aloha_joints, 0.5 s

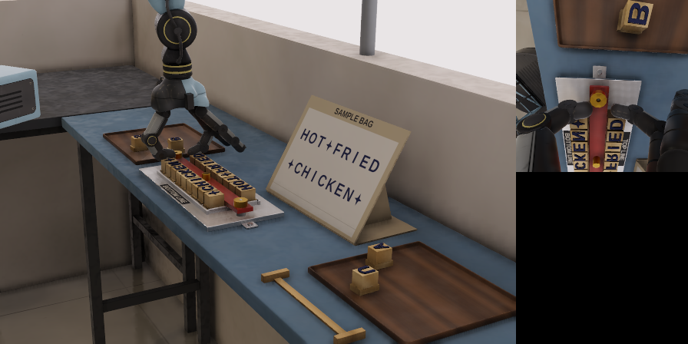R joints 1 41 -15 126 38 16 -17, 556 -124 35, 2 -1 -100, 84 -53 2, 28, tips 0 -27 157, 30 122 159, 0 24 159, -30 125 157. Torso joints 555. Camera -700 -1039 535, 82 47 -33, 50 -87 0
[0.013, 0.721, -0.264, 2.201, 0.665, 0.276, -0.292, 0.18, 0.000, -0.027, 0.157, 0.030, 0.122, 0.159, 0.000, 0.024, 0.159, -0.030, 0.125, 0.157, 0.555]

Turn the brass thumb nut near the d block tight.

[-0.068, 0.733, -0.296, 2.176, 0.688, 0.304, -0.251, 0.18, 0.000, -0.025, 0.158, 0.030, 0.126, 0.156, 0.000, 0.025, 0.160, -0.030, 0.124, 0.157, 0.555]
